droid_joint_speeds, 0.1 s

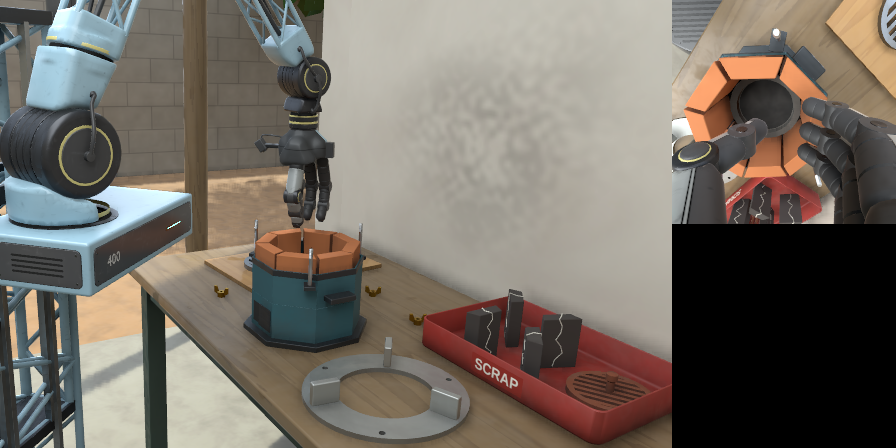R joints -66 17 -13 129 6 34 -37, 347 396 236, 2 1 -100, 8 100 2, 36, tips 0 -31 176, 30 28 178, 0 28 178, -30 29 178. Torso joints 480. Base. Camera 679 -915 576, -19 95 -26, 98 21 5

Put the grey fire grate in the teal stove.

[-0.34, 0.31, 0.07, -0.37, 0.00, 0.03, 0.66, 0.76, 0.000, 0.000, 0.000, 0.000, 0.000, 0.000, 0.000, 0.000, 0.000, 0.000, 0.000, 0.000, 0.000, 0.000, 0.000, 0.00]
